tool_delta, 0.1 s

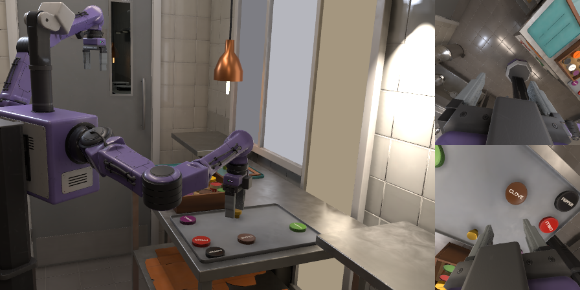R 74 479 1197, 0 100 1, -43 1 -90, 66. L -528 89 1800, 0 100 0, 82 0 -57, 94. Base. Camera 561, 1 22 97, 100 -4 0

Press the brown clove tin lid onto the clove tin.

R546527508499501500500 L500500500 B500500500
